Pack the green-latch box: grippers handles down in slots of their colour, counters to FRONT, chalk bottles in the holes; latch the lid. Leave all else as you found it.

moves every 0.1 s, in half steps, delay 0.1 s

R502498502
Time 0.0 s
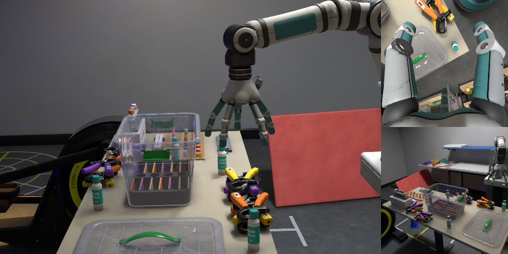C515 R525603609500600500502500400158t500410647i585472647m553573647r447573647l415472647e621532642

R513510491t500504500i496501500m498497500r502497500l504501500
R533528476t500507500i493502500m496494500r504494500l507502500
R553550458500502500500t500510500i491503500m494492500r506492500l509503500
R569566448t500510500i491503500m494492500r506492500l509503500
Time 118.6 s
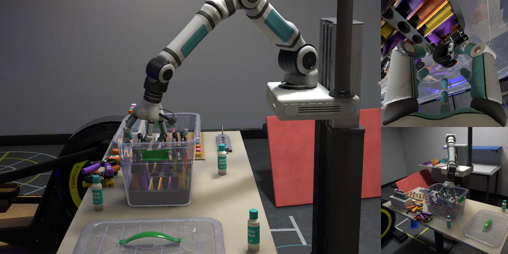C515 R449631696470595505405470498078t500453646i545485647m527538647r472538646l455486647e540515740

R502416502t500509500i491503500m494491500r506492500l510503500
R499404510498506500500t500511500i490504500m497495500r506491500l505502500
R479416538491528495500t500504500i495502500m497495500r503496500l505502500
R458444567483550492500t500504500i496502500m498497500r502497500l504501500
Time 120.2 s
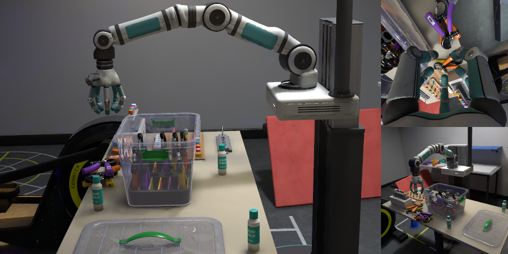C515 R413619750500600500490500600051t500466647i532490647m520527647r481527646l468490647e512541764

R504530502
R504510502
hold
R502498502
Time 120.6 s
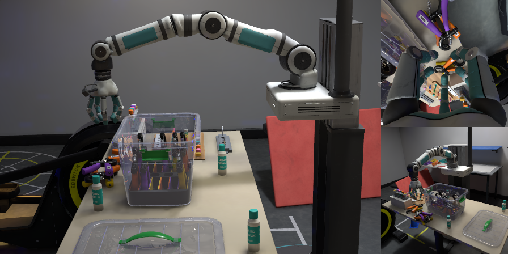C515 R412625750500600500493500600051t500466647i532490647m520527647r481527646l468490647e512543764

R502498504
R499496528
R498502552500498502500
R498536554
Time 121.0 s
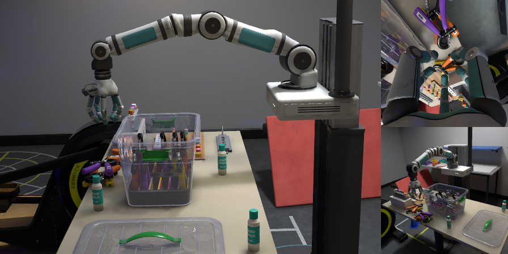C515 R411626757499600500492500600051t500466647i532490647m520527647r481527646l468490647e511542766

R499572540
R500598520
R499602508
R502602502
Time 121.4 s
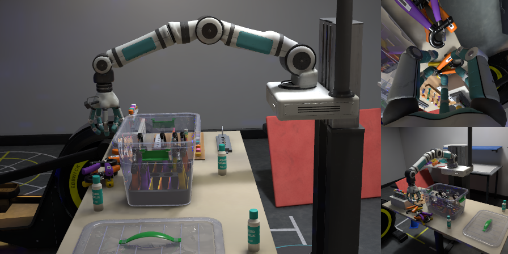C515 R411644761500600500492500600051t500466647i532490647m520527647r481527646l468490647e508550768

R502598502
R502584504
R502570504
R502554504
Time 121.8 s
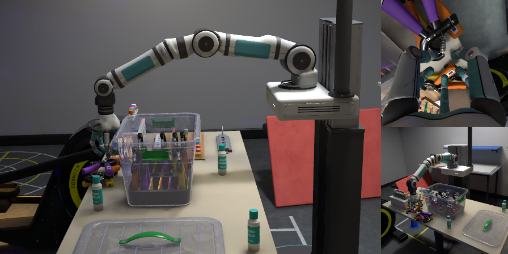C515 R411663761500600500492500600051t500466647i532490647m520527647r481527646l468490647e505562768

R503540504
R502520504
R502506502
hold
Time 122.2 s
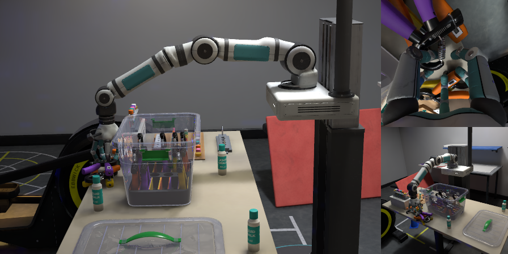C515 R411669762499600500492500600051t500466647i532490647m520527647r481527646l468490647e505566768

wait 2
Rt500502500i498500500m499498500r500499501l502500500
Rt500505500i495501500m497496500r502497501l505502500
Rt500505500r503496500
Rt500505500i495502500m496496500r504495500l505502500
Rt500505500i495502500m496496500r504495500l505501500
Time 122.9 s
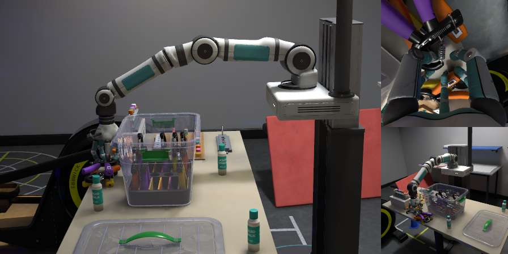C515 R410669762499600500492500600043t500470647i528491647m518524647r482524647l472491647e505566768

Rt500501500i495502500m497496500r503496500l505501500
Rt500499500i495502500m497495500r503495500l506502500
Ri495502500m497495500r504495500l505502500
Ri495502500m497495500r504495500l506502500
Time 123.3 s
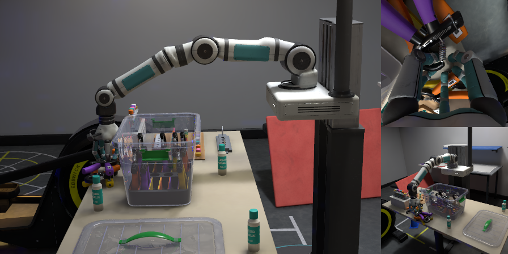C515 R410669762499600500492500600033t500472647i522493647m513518647r487518647l479493647e505566768

Ri495502500m496495500r504495500l506502500
Ri494502500m496495500r504495500l506502500
Ri494502499m496495499r504495499l506502499
Ri494502499m496495499r504494499l506502499
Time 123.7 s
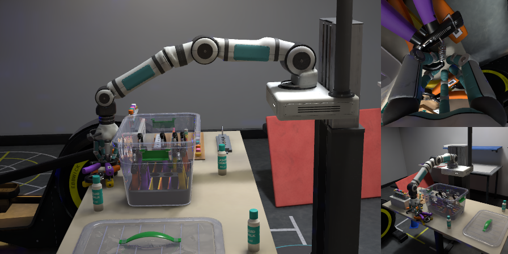C515 R410669762499600500492500600024t500471647i516495647m509513647r491512647l485495647e505566768

Ri494501500m496495500r504495500l506502500
Ri495501500m497496500r503496500l505501500
Ri495502500m496495500r504494501l506502500
Ri494503500m495493501r505493501l508503501
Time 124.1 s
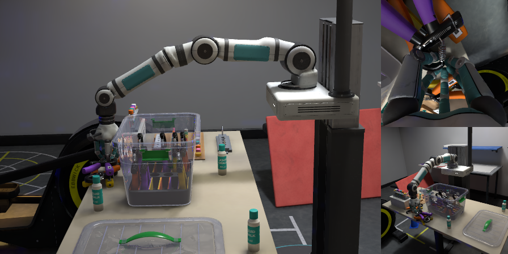C515 R410669762499600500492500600018t500471647i511496647m507509648r494509648l489496648e505566768

Ri493503502
Rt500504499i493503499m494493497r505492496l508503497
Rt500506498i493503493m494492492r507490493l509504492
R504494500m494492492r507491494l509504493
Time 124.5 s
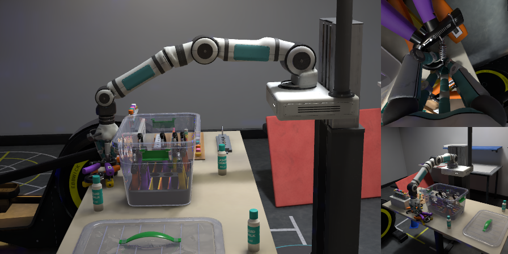C515 R410669762499600500492500600015t500472647i507496650m506508651r495507651l492496650e505566768

R502476498r507491495l508504495
R502456496m493493495
R503444492i496503497
R501438490
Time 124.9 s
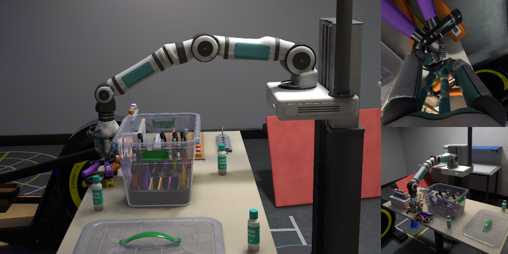C515 R411661760499600500492500600015t500473647i506496646m508508649r496507651l493495649e506560768

R502434486i496503498
R502430480
R502426468
R501426458
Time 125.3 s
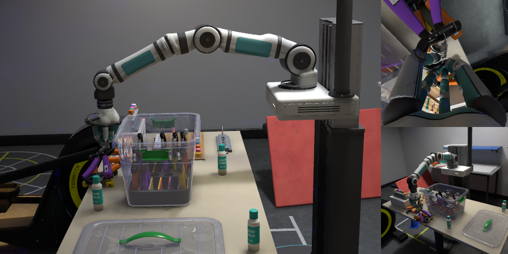C515 R410649757499600500492500600014t500474646i506496646m508508649r496507651l493495649e508553766

R500428448
R499430441
R501430438
R501426444
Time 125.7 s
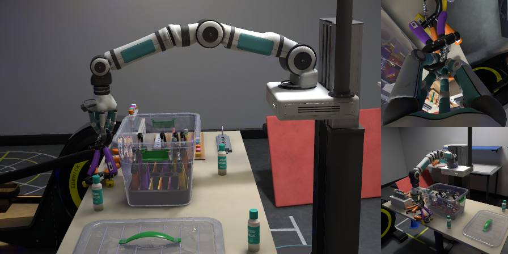C515 R410634745499600500492500600014t500474646i506496646m508508649r496507651l493495649e509550760

R503406462500500504500
R504386484499500508500
R504370498499500512500
R506370503500500514500
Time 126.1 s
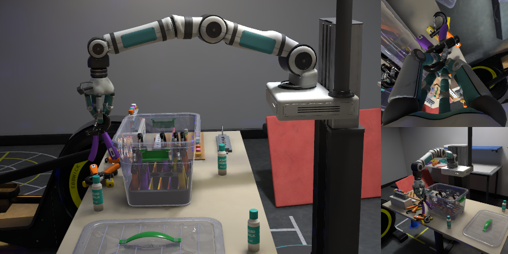C515 R410613737495600500492499600014t500474646i506496646m508508649r496507651l493495649e514540758

R508368503500498516500
R514372502502492518500
R532386502506474517500
R554406500508458515500
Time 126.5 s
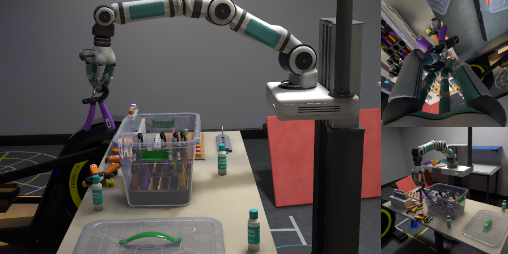C515 R413584738481598501484495599014t500474646i506496646m508508649r496507651l493495649e524523759

R573442499513444512500
R583478498515434508500
R587508498518430504500
R587520498518430502500
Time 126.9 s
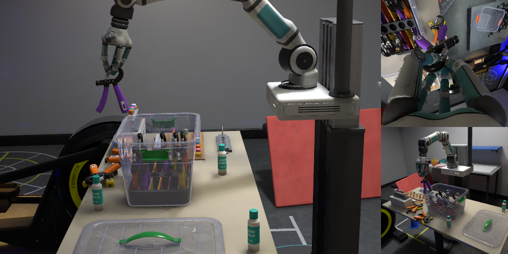C515 R426577737474597501448485584014t500474646i506496646m508508649r496507651l493495649e543505762

R589524499520428500500
R589524499520428500500
R589524499520428500500
R589526499520430498500
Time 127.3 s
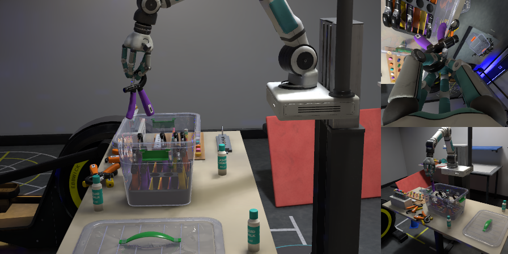C515 R445583736472596501413474543014t500474646i506496646m508508649r496507651l493495649e559496765

R587524498520432498500
R583524498520434500500
R569518498518444500500
R552512500512458499500
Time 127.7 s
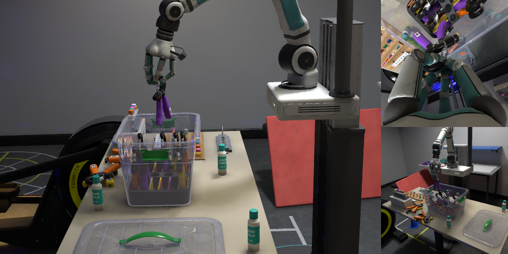C515 R464589736470595502405470487014t500474646i506496646m508508649r496507651l493495649e572492767

R530506500506476499500
hold
hold
hold
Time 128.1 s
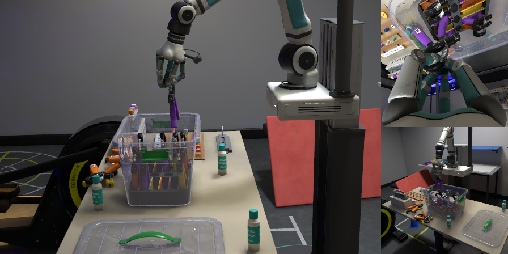C515 R468590735470595501407471476014t500474646i506496646m508508649r496507651l493495649e574491768

hold
B500505500
B500516500
B500530500
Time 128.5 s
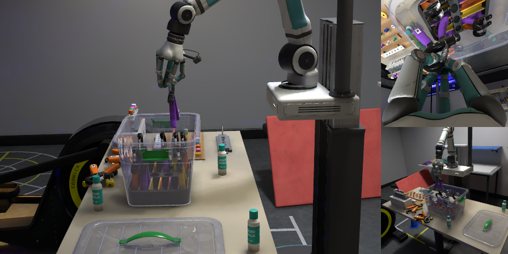C515 R468590735470595501407471477014t500474646i506496646m508508649r496507651l493495649e574491765

R503498494502500500500 B500542500
B500550500
B500555499
B500555499
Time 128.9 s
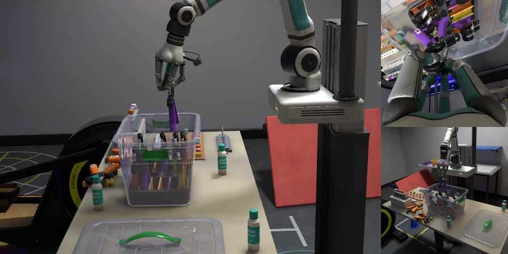C515 R468590713470595502407471477014t500474646i506496646m508508649r496507651l493495649e574491745

B500552500
B500545500
B500536500
B500524500
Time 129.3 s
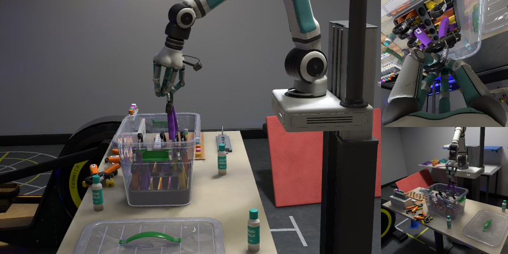C515 R468590694470595502407471477014t500474646i506496646m508508649r496507651l493495649e575491725

B500511500
hold
hold
hold
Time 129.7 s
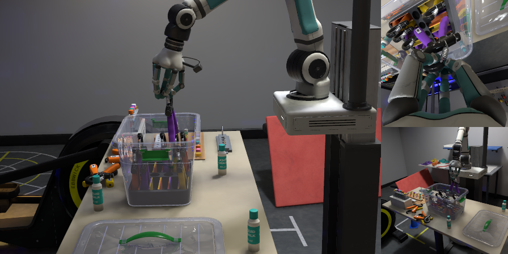C515 R468590691470595502407471477014t500474646i506496646m508508649r496507651l493495649e575491723

hold
hold
hold
hold
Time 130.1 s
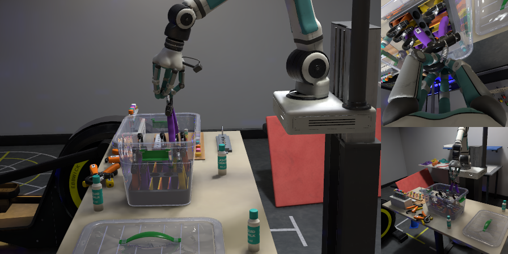C515 R468590690470595502407471477014t500474646i506496646m508508649r496507651l493495649e575491723

R502522502495494505500
R500548502493488509500
R502568502493490509500
R502576502
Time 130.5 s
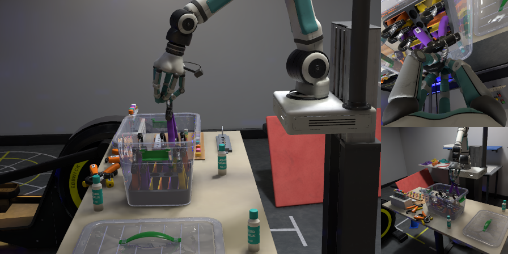C515 R467599690466594496410466473014t500474646i506496646m508508649r496507651l493495649e573492723

R502580502498498502500
R502578502500498502500
R506568503
R508556501
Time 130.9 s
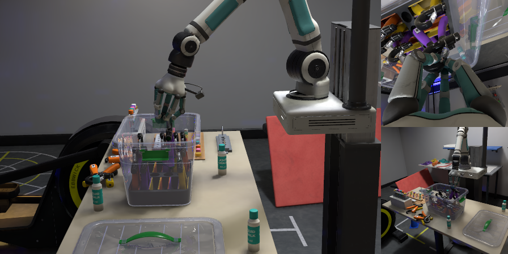C515 R467615690464593495411465472014t500474646i506496646m508508649r496507651l493495649e565494720

R508548501
R506540503
R504532502
R504524502
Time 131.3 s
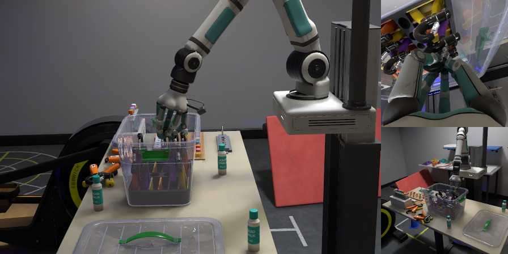C515 R468625690464593495411465472014t500474646i506496646m508508649r496507651l493495649e560496718

R504522502
R502520502
R502520502
R502518502
